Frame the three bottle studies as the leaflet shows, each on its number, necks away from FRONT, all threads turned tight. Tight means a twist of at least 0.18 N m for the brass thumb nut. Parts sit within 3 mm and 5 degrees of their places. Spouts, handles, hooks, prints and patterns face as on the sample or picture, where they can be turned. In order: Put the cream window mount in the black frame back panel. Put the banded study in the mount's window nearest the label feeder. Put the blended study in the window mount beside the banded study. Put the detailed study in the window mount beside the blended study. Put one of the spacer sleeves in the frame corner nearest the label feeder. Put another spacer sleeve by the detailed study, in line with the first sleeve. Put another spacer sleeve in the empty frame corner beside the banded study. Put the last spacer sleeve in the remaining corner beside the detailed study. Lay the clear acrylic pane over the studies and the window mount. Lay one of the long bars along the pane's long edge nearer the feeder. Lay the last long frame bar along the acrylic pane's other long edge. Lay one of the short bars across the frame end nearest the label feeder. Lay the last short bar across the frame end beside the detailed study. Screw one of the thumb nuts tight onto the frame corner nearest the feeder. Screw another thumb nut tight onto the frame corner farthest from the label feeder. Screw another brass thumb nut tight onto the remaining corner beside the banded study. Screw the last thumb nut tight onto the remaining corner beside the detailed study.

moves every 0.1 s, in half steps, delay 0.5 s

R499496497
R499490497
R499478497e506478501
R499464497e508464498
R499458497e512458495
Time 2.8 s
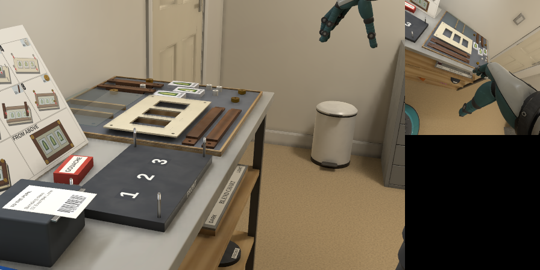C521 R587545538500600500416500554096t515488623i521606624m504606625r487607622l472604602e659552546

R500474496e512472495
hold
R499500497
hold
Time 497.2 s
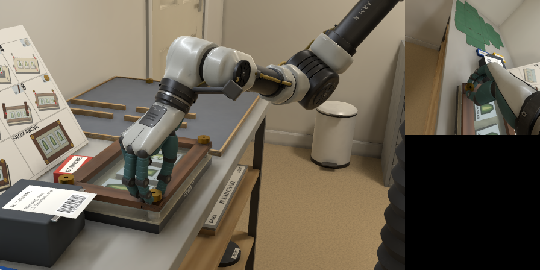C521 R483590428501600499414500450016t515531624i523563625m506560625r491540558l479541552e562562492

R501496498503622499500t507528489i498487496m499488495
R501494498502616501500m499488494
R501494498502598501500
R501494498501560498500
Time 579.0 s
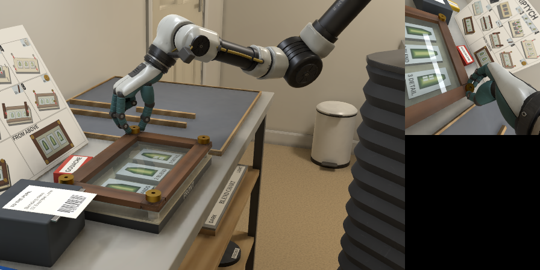C521 R466590504500600499404500471016t515531624i523563625m505560624r490543556l478541551e561560542

R502494497500550500500t504526490i498486495
R501496498500550500500t505524491m499490495
R501496498500550500500t505522492i499488496m499490496
R501494498500550500500t505521493i499489496m500491496
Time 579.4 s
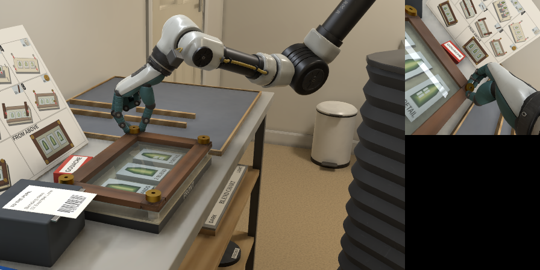C521 R466590504500600500400500505016t515531624i523562625m506560625r490543556l478541551e562563533

R501494498501550498500m500492496
R501496498501546498500t506521493
R501494498502534501500
R503494499502524501500t508524492m500489496
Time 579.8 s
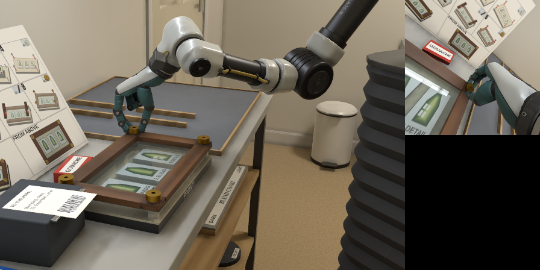C521 R466590504500600499406500534016t514530624i524562625m506560625r490543556l478541551e562562524

R503494499500518500500t509526490i497488496m500488495
R503494499500518500500
R501494498500518500500
R501494498500514500500t510525491
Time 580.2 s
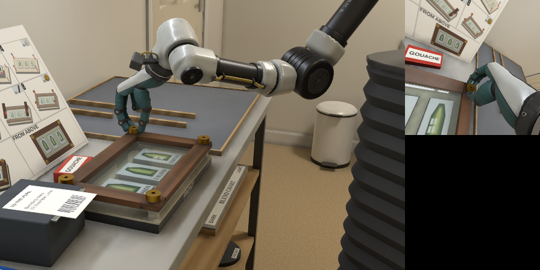C521 R466590504500600500421500561016t512530624i524561625m506561625r490543556l478541551e560560517

R501494498500508500500
hold
Rt510523492i498489496m499489495
hold
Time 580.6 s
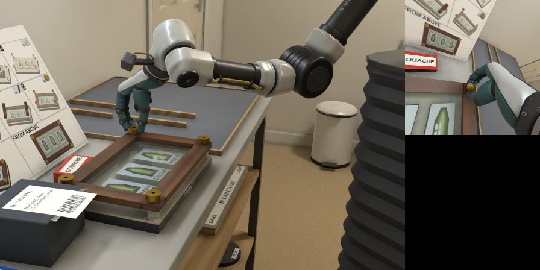C521 R466590504500600500429500570016t512530624i524561625m507561625r490543556l478541551e558558514

Rt509520494i498491497m499491496
R501496498500498500500t504508498i499496499m499496499
R501496498500494500500t500499500i500501500m500501500
R503496499498470499500t500498500i500503500m501503500
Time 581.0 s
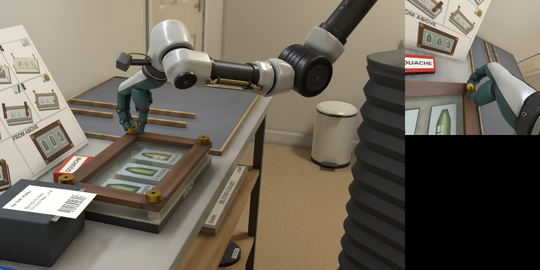C521 R466590504500600500430500572017t513530624i524561625m507561625r490543556l478541551e558558513

R503496499498440499500t500496500i500505500m501505500
R502496501500418500500t502494500i500507500m500507500r500499504l500500502
R503496502500412500500t502496500i500505500l500499503
R504496500500436500500r500498507l501498506
Rt501500500
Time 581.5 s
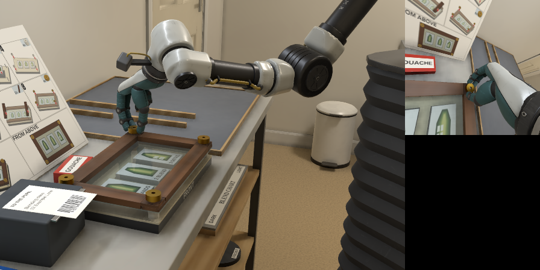C521 R466590504500600500428500570020t512528624i524563625m506563625r490543556l478541551e558559515

Rr500501503l500500503
Rr500500502l500500502
Rr500500502l500500502
Rr500499503
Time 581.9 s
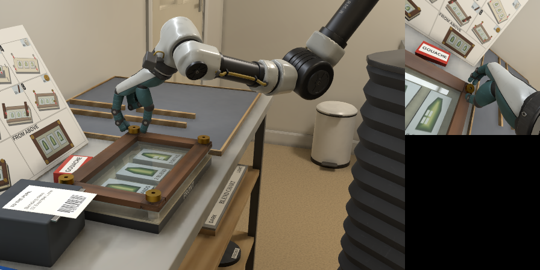C521 R466589504500600500402500520032t514523624i524570625m507570625r490541560l478540554e562562527

Rr500500501
Rr500499501
hold
R502496501
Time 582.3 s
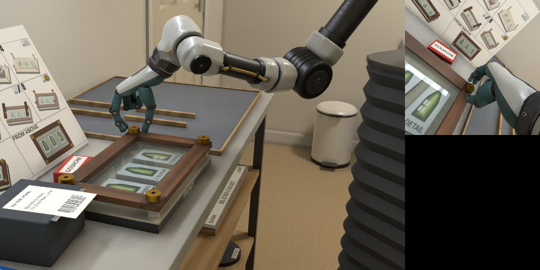C521 R466589504501600500402501518032t515523624i524570625m507570625r490541564l478540558e562563528

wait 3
R500498500t500509500i500495500m500495500
Rt500510500
R500496500500502500500t500504500i500495500m500495500
R503496499499504502500t500498500i500495500m500494500
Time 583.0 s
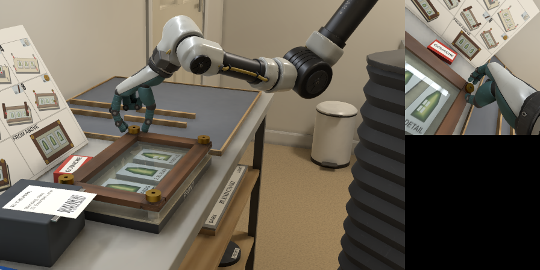C521 R466590504501600500402501518032t515523624i524570625m507570625r490540566l478540559e562562528

Rt501505498i499498499m499498499
R503498499502506501500t502520494i499493497m499493496r500501498l501500499
R503496499500520500500t504532488i498488495m499488494r500500497l501500497
R501494498500538500500t504534486i498486495m499487494
R500494500500548500500t504536484i497484494m499486494r500500497
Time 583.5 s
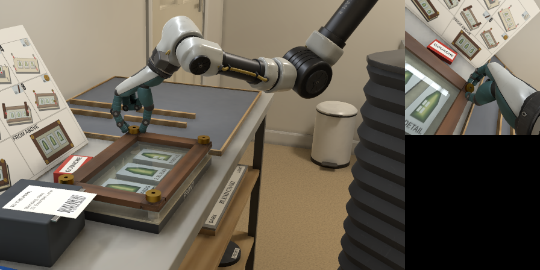C521 R465590504501600500402501519023t515527625i524564625m507565625r490540566l478540559e562562528

R500494500502550501500t506538481i497482493m500485493r500500497l500500498
R499494502502550501500t509540480i496481492m500484492l501501498
R501494503502552501500t510539481i496482493r500500497l501501498
R501494503500552500500t512536483i496484494m499484493l500501498
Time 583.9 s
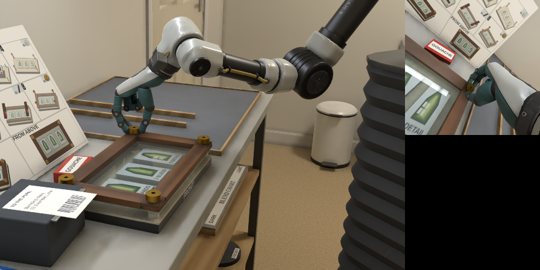C521 R466590504500600500404501527017t514530624i524562624m506561624r490540564l479540557e562562525

R502494504500552500500t513534485i498485495m500486494r500501497l500500498
R502494504500552500500t515531487i498487495m501488495l500500498
R502494501502550501500t515528489i498489496m501491496r500501498l500501498
R502494501503540499500t515524491i498491496m500492496r500501498
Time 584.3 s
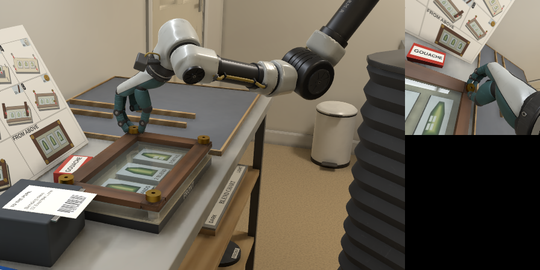C521 R465590504500600500418501557015t509532623i524561624m505561624r490540561l479540555e559559516

R500494500500528500500t516522493i498492497m499493497
R502494501500520500500t516520493i498493497m500493497r500501499
R500494500500518500500t517520493r500502499
R500494500500518500500t517521493i498492497
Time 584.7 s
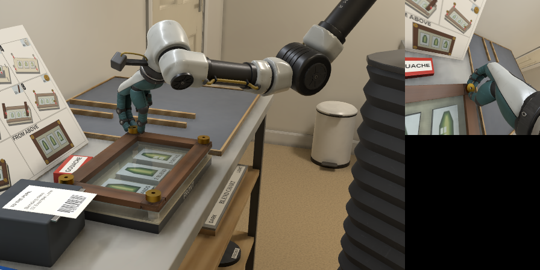C521 R466590504500600499445500583014t507532623i524560624m506561624r490541558l479541552e555555510

R498494499500518500500t517525490i498489496m499491496
Rt518528488i497487495m499489495
Rt518529488i497486495
Rt519528488m500492496
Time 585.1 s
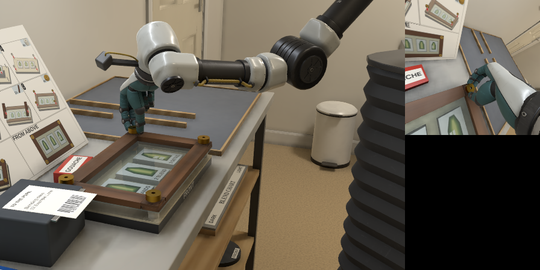C521 R466590504500600500457500590014t508532623i524561624m506561624r490542556l478542551e552552507

R500492500499502502500t519528488i497485494
R503496499500500500500
hold
Rt519527488i496483494m499493497
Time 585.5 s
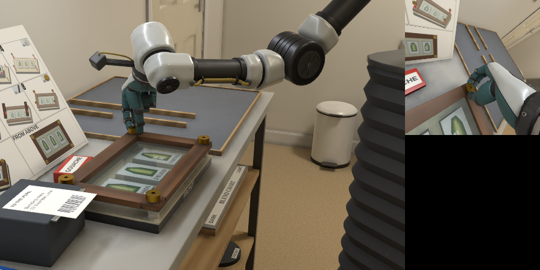C521 R466590504501600500465500594012t508533623i524562624m506559623r490543556l478542551e551550506

hold
hold
R503496499500500500500t513519493i497487495m500496498
R503496499500492500500t504506499i499496499m500499500
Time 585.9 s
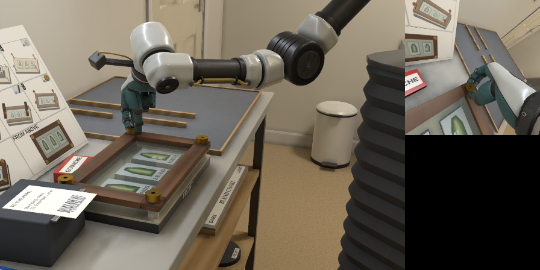C521 R466590504501600500465500594012t509534623i525563625m506558623r490543556l478542551e551550506

R503496499500460500500t500499500i500501500m500502500
R502496501500426500500t500496500i500503500m500504500
R504496500500408500500t501494500i500505500m500506500
R504496500500404500500t503491501i499507500m501511502r500499502l500499501
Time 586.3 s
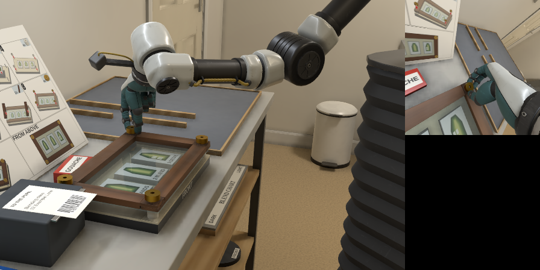C521 R466590504501600500464500593012t510534623i525563625m505557623r490543556l478542551e551550506

R503496499500402500500t504494501m501510502r500498506l501498505
R503498499500406500500i498502500m501505502r500498504l500498504
R503496499499438502500i499498501r500498506l501498504
R503496499499472502500t501500500i499498500r500499505l501498503
